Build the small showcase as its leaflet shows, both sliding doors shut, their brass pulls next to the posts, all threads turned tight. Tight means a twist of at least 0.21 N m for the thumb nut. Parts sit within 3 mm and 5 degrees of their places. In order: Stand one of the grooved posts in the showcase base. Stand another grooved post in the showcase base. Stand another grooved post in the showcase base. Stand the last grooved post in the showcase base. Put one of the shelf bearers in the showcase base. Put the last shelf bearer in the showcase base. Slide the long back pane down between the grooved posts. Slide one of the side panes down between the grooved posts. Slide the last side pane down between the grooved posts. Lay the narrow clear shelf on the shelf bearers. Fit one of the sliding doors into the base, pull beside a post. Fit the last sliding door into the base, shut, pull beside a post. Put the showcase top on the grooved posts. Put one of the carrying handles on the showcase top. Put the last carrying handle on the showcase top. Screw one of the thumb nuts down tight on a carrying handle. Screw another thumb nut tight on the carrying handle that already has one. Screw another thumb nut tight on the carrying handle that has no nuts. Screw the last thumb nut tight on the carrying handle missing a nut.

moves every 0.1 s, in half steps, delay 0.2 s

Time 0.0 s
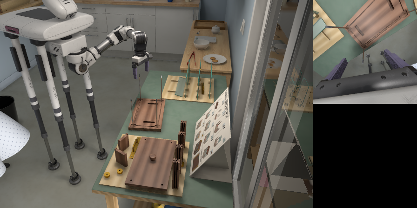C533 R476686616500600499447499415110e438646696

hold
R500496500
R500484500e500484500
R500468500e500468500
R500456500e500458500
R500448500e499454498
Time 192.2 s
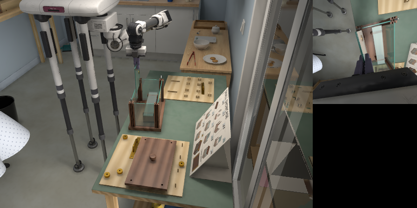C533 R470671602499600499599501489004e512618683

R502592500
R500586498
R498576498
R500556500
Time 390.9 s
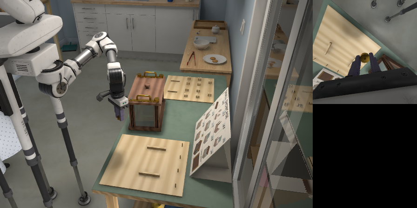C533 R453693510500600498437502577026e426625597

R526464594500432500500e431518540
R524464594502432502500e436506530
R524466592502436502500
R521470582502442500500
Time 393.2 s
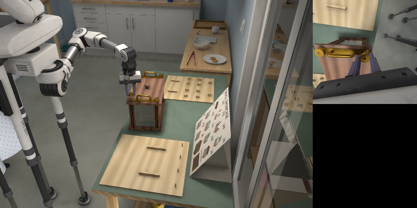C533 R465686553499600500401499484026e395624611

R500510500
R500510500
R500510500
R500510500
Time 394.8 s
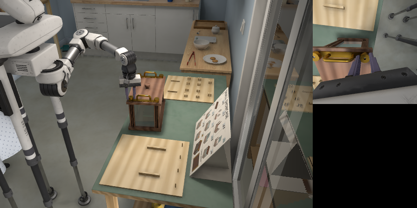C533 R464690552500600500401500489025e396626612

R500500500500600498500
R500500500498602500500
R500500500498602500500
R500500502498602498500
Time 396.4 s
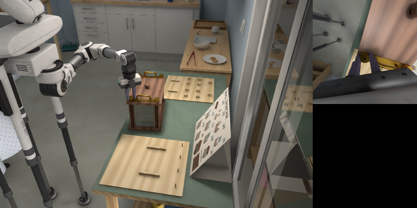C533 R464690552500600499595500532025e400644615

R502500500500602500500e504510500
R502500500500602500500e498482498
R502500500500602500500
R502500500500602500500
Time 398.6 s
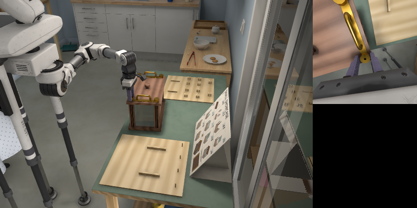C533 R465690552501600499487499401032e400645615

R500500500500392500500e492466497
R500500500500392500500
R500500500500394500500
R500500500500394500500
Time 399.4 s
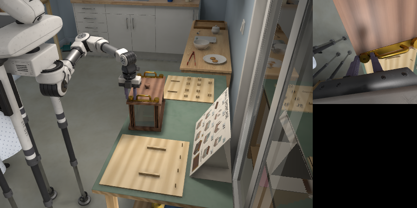C533 R465690552500600500600500491032e397631613

R500500500500394500500e497474492
R500500500500394500500e498500502
R498500500498392500500
R500500500500392500500e498500500
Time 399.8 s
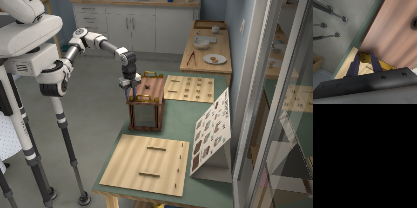C533 R465690553500600500575500566032e396624611

R500500500500394500500e498504502
R500500500500394500500e498498500
R500500500500394500500e500506502
R500500500500394500500
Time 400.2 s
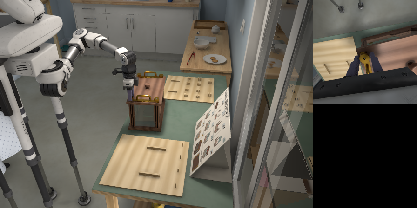C533 R465690553500600499503501600032e395625611

R500500500500392500500e498498500
R498500500502392500500e500504502
R500500500500394500500e500500500
R500500500500394500500e500506502
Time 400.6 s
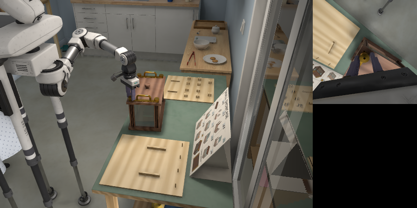C533 R464690553501600499430501571032e395624611

R500500500500392500500
R500500500500396500482e495476492
R500498500500414500500
R500500500500438500500
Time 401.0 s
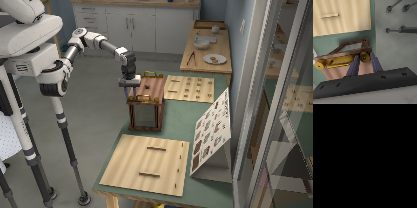C533 R464690553501600499400501508032e395624611

R500500500500468500500
R502500500500492500500
R502500502500514500500
R502500502500534500500
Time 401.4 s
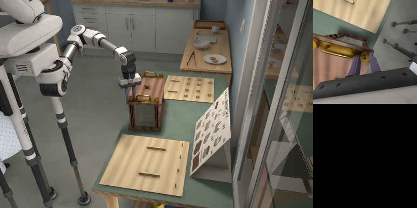C533 R464690553501600499408500461025e394619610

R500500502500566500500
R500500500500596500500
R500500500500608500500e509544513
R500500500500608500500
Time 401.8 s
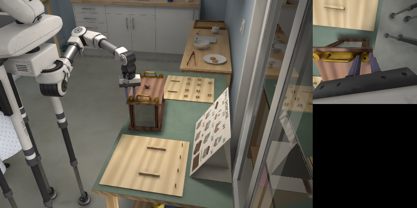C533 R464690553501600499400501497025e394622611

R500500502500608500500
R500500502500608500500
R500500502500608500500
R498500502500608500500
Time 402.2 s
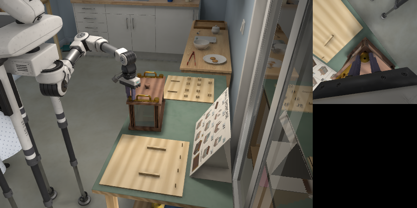C533 R465690552501600499430501571025e396631613

R498500502500608500500
R498500502500610500500
R498500502500610500500
R500500504500608500500
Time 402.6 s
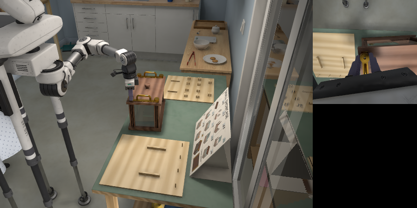C533 R465690552500600499504501600025e398637614

R500500504500608500500
R500500504500608500500e502508500
R500500504500608500500e496492500
R500500504500608500500
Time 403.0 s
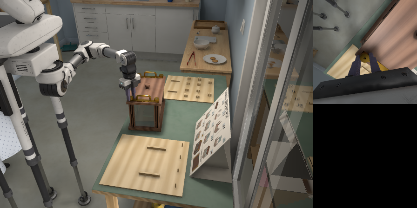C533 R465690552500600499576501565025e399643615

R500500504500608500500
R502500504500608500500e498494500
R502500504500608500500e498484498
R502500504500608500500
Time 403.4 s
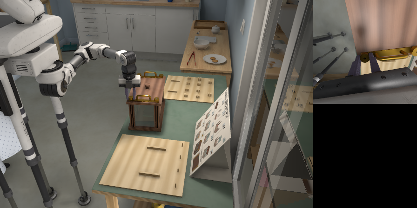C533 R464690552500600499599500488025e400645615

R502500502500608500500
R502500502500608500500e498492500
R502500502500608500500e498482498
R502500502500608498500
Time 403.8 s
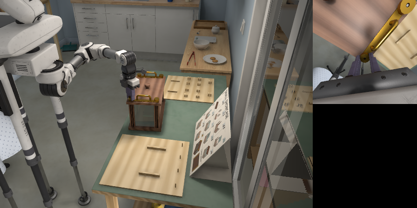C533 R464690552500600499559499419025e400645615

R502500502500608498500
R502500500500604500510
R502500500500586500507
R502500500500562498500
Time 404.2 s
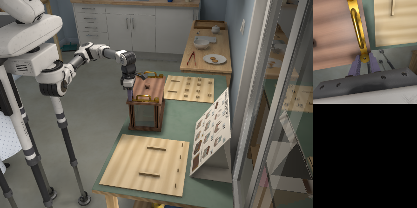C533 R464690552500600499482499402025e400646615

R502500500500534498500
hold
hold
hold
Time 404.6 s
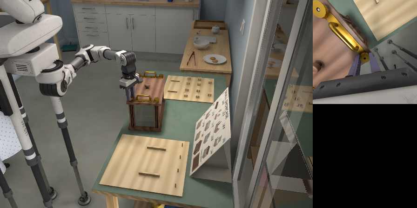C533 R464690552501600500445500416032e400649615

hold
hold
R500500500500484500500
R500500500500464500500
R500502500500434500500
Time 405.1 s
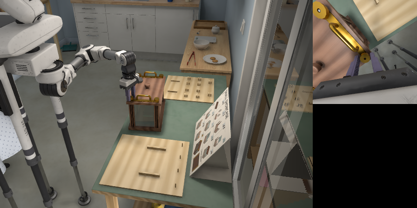C533 R464690552501600499447500415032e400649615

R500502500500406500500
R502500500500394500500
R502498500500392500500
R500500500500392500500
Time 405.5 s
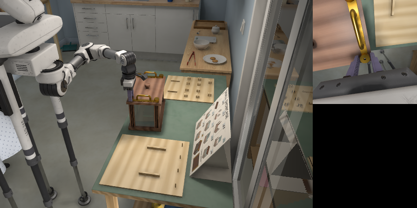C533 R464691552501600500500500400032e400646615

R498500500500392500500
R500500500500392500500
R500500502500392500500
R500500500500392498500
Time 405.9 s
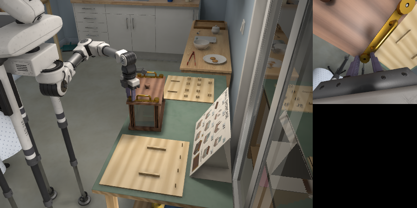C533 R464691552500600500573500432032e399640614

R500500500500392498500
R500500500500392500500
R500498500498392500500
R500500500500392500500
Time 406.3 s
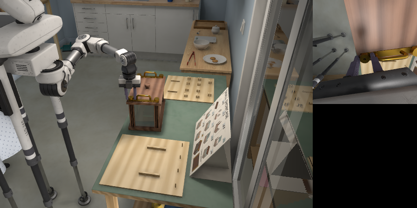C533 R465691552500600500600500507032e397633613

R500500502500392500500
R500500500500392498500
R500500500500392498500e494496501
R498500500500392500500
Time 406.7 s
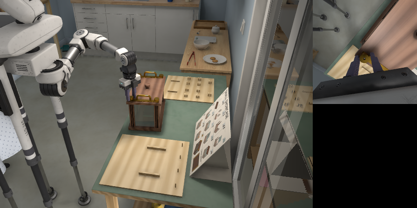C533 R465691553500600499563501578032e396626612

R500500500500392500500e502510502
R500498500500392500500e500508502
R500500500500392500500e500496498
R500500500500390500500e502502500
